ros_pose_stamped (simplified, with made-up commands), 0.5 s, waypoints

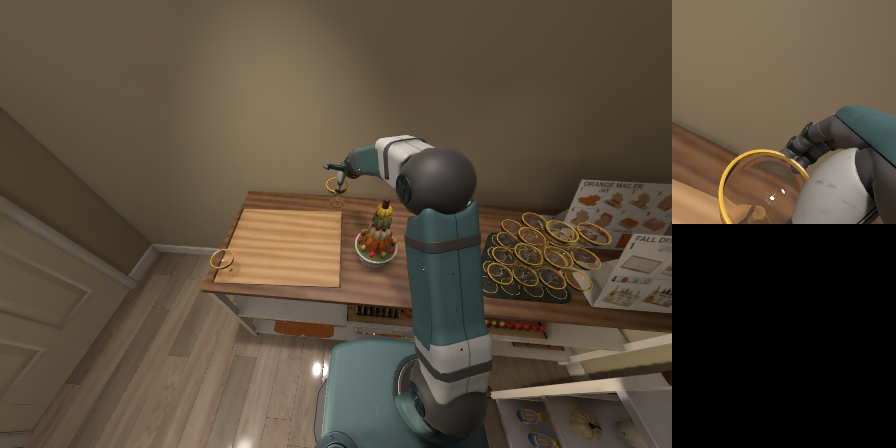R 683 238 289, 2 31 -95, 100 -7 0, 74, tips 15 4 124, 21 93 126, 4 93 125. Base. Camera 17 181 858, 63 6 -77, 10 -99 0
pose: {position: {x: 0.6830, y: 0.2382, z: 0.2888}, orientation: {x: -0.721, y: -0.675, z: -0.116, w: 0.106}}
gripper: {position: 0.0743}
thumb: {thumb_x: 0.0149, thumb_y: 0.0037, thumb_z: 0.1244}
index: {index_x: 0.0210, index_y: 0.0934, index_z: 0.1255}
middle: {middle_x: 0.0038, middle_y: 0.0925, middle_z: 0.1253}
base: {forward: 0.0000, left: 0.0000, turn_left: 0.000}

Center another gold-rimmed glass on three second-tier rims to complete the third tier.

pose: {position: {x: 0.6890, y: 0.0404, z: 0.3425}, orientation: {x: -0.816, y: -0.556, z: -0.130, w: 0.090}}
gripper: {position: 0.0596}
thumb: {thumb_x: 0.0161, thumb_y: 0.0234, thumb_z: 0.1240}
index: {index_x: 0.0203, index_y: 0.0796, index_z: 0.1264}
middle: {middle_x: 0.0041, middle_y: 0.0857, middle_z: 0.1252}
